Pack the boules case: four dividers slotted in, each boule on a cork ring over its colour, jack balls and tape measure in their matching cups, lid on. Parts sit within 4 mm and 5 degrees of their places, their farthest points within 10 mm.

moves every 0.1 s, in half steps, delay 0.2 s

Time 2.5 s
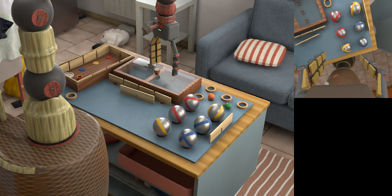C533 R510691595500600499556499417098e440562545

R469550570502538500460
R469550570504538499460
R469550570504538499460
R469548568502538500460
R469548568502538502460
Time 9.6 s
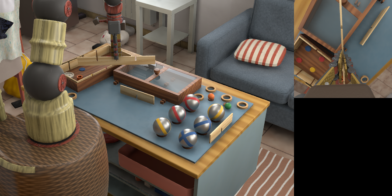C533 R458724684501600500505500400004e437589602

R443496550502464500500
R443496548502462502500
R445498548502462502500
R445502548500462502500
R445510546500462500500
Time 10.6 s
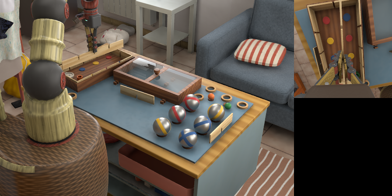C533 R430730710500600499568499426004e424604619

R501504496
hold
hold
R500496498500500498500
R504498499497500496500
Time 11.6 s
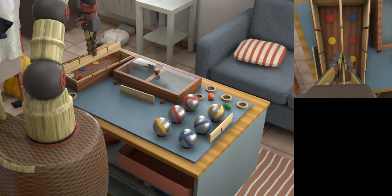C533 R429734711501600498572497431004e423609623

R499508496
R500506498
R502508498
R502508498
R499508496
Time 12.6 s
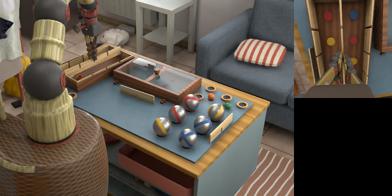C533 R429741711501600498572497431004e423612624

R499508496
R499506496
R500506498
R502508498
R502508498
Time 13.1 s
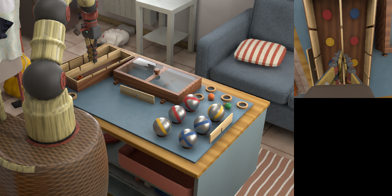C533 R429744711501600498572497431004e423614625

R499508496
R499506496
hold
R499504496
hold
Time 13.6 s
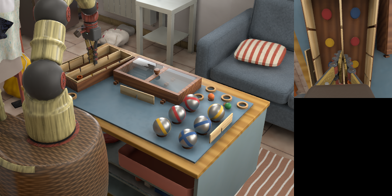C533 R430746711501600498572498431004e423616626

R500496498
hold
hold
hold
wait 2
R499496496500500500511
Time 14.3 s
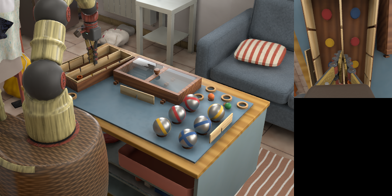C533 R430746711502600498573497431004e423616626

hold
hold
hold
hold
hold
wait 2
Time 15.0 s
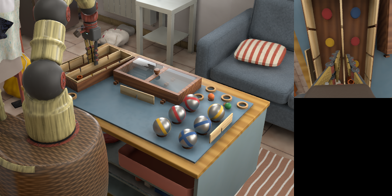C533 R429746711502600498573497431017e423616626

R502476498
R503458493500504500503
R520452474502518500500
R543464450502530500500
R558478436500536500500
R562492431500538500500
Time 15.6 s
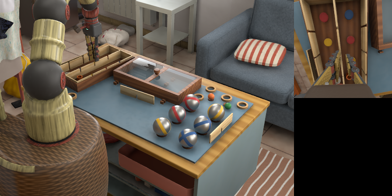C533 R432739708502600498566498425017e424610623

R562500431500540500500
R560500431500540500500
R560498431500538500500
R561496429500538500500
R561496429500538500500
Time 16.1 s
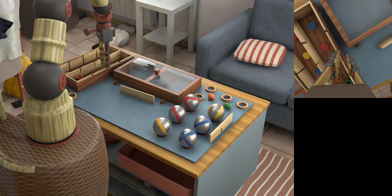C533 R448738690501600499536498407020e432600613

R562498431500538500500
R562500431500540500500
R562500431500540498500
R562498431500538498500
R561498429500538500500
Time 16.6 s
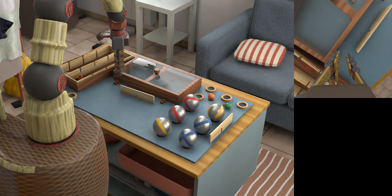C533 R465738672500600499500499400020e441594604

R561498429500538500500
R562498431500538500500
R560500431500538500500
R558502434500536500500
R544510448500530500500
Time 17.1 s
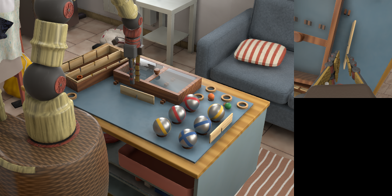C533 R479739655500600500468500405020e449589594

R529516467500522498500
R512512484
hold
R500496498500500500500
hold
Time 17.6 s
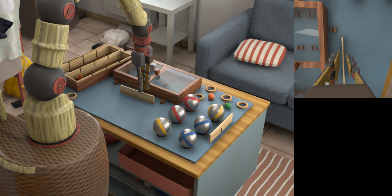C533 R489742644500600500447500415020e455589590

hold
R502516498
R502536498
R502542498498500500500
R502530498500500498480
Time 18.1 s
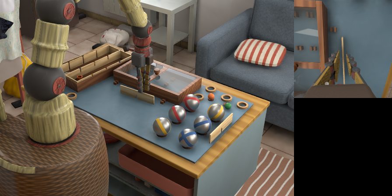C533 R489745644499600500446500416020e456590590

R499516496
hold
R499498496
hold
hold
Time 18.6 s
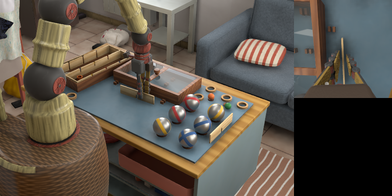C533 R489751644500600500446500416018e457594594

hold
hold
hold
R499478496
R496454499
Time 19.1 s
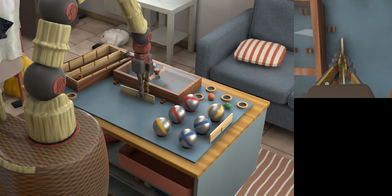C533 R489751644500600500447500416004e458595594

R482432511500502500500
R459426523500506500500
R435438539498506500500
R419460550498506500500
R412480557500506502500
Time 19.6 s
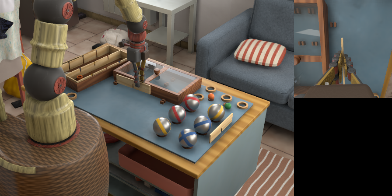C533 R483737648501600500444501417003e452587590

R410488559502508502500
R410492555500508502500
R407494554500506502500
R408496556502506502500
R408496556502508502500
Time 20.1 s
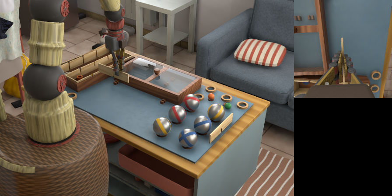C533 R460733664501600498439500421003e439586595

R410496555502508502500
R410496555500506502500
R410496555500506502500
R411496553502506502500
R424502545502506502500
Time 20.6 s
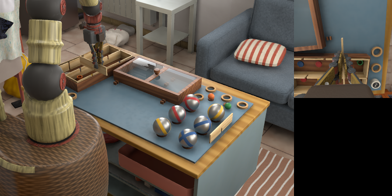C533 R435733680501600498435500424003e427590604

R441504534502506502500
R466510518
R489510506
R500504500
R502498498
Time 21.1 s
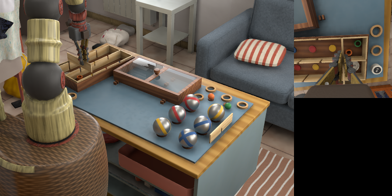C533 R420736689501600499431500428003e418596610

hold
hold
R499498496
R499502496
R502504498
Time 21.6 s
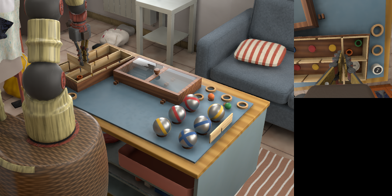C533 R420736690501600499431500427003e418597611

R502506498
R502508498
R501508496
R499508496
R499508496
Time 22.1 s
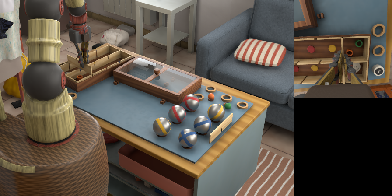C533 R420739690501600499431500427003e418598612

R499508496
R500508498
R500508498
R502508498
R501508496
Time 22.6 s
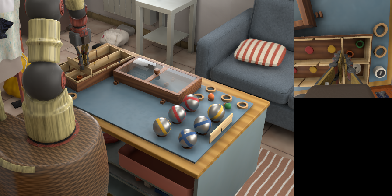C533 R420742690501600499431500427003e418600613

R499508496
R499508496
R500508498
R502508498
R502508498
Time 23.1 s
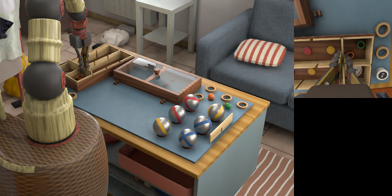C533 R420745690501600499431500427003e418601614

R500508498
R499508496
R499508496
R499508496
R500508498
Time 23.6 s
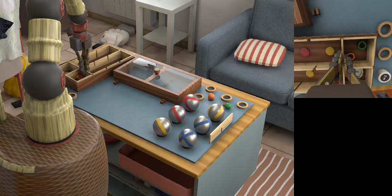C533 R420748690501600499431500427003e418603615

R500496498
hold
hold
hold
R501496496
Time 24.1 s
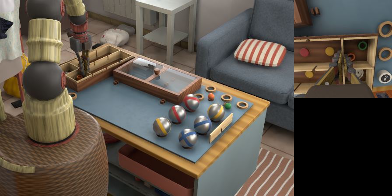C533 R420749690501600499431500427003e418604616

hold
R501496496500500500511
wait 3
R500496498
hold
hold
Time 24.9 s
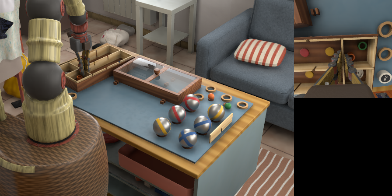C533 R420749689501600499431500428010e418604616

hold
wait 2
R502476498
R502452498
R503420495500502500500
R510408488500506500503
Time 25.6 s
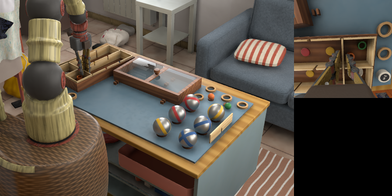C533 R420747690501600499431500427017e418603615

R542428471500514500500
R575462451500520500500
R596488440498524500500
R597496439498526500500
R594498440500526500500
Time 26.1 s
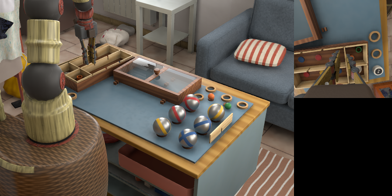C533 R431730683501600500423500436018e422591605

R591498438500524500500
R593496438500524498500
R595498438500524498500
R595498438500526498500
R596498440500526500500
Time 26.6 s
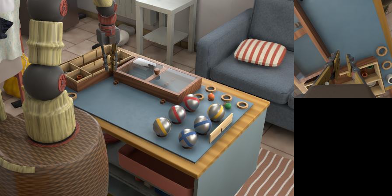C533 R453730668500600500412500453020e435586597

R594498440500524500500
R594498440500524498500
R593496438500524498500
R593496438500526498500
R596498440498526498500
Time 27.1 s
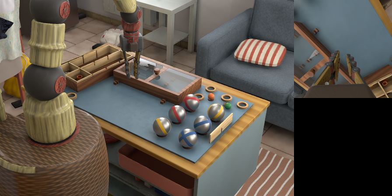C533 R481731651499600500403499477020e447584588

R596498440498524498500
R596498440500524498500
R595498438500524498500
R593498438500524498500
R594498440500524498500
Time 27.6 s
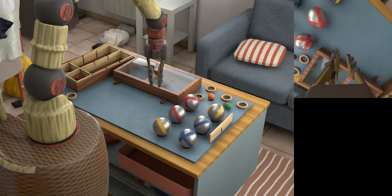C533 R506731635499600500400499500020e459584581

R596498440500526498500
R594498440498526498500
R594498440498524498500
R594498440500524498500
R594498440500524498500
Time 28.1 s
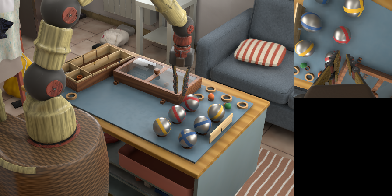C533 R531731619499600500403499524020e471587574

R592498440500524498500
R592498440500526498500
R590498443500526498500
R588506443498524498500
R582516446500522498500
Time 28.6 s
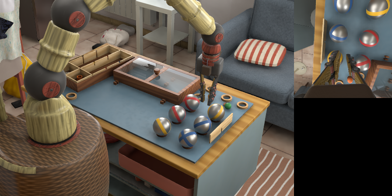C533 R556732603499600500411499545020e485593566

R558528460500520498500
R531532479500514498500
R509520492
R500504498500502498500
hold
